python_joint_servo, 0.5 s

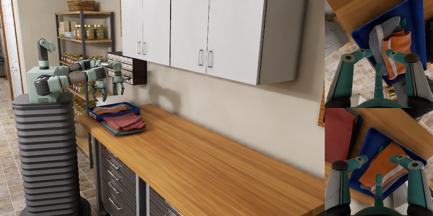R joints 100 -13 -93 83 -120 114 127, 406 150 161, 5 -13 -99, -36 92 -14, 58, tips 0 -37 147, 32 19 146, -32 19 147. L joints 101 51 -101 82 -109 98 -64, 566 344 161, 7 -13 -99, 44 -89 14, 37, tips 0 27 147, 23 -13 147, -22 -13 147. Torso joints 481. Base. Camera 376 -2222 765, 20 94 -28, 98 -21 1
right.servo_j([1.739, -0.235, -1.628, 1.442, -2.098, 1.992, 2.210])
right.gripper.move(0.058)
right.move_thumb(0.000, -0.037, 0.147)
right.move_index(0.032, 0.019, 0.146)
right.move_middle(-0.032, 0.019, 0.147)
left.servo_j([1.770, 0.895, -1.763, 1.429, -1.895, 1.717, -1.121])
left.gripper.move(0.037)
left.move_thumb(0.000, 0.027, 0.147)
left.move_index(0.023, -0.013, 0.147)
left.move_middle(-0.022, -0.013, 0.147)
torso.move(0.481)
base.move(0.000, 0.000, 0.000)

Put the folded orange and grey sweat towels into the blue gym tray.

right.servo_j([1.743, -0.091, -1.557, 1.637, -2.081, 2.001, 2.310])
right.gripper.move(0.142)
right.move_thumb(0.000, -0.079, 0.147)
right.move_index(0.071, 0.041, 0.146)
right.move_middle(-0.071, 0.041, 0.146)
left.servo_j([1.876, 0.975, -1.809, 1.594, -1.941, 1.831, -1.126])
left.gripper.move(0.129)
left.move_thumb(0.000, 0.075, 0.147)
left.move_index(0.066, -0.038, 0.147)
left.move_middle(-0.066, -0.038, 0.147)
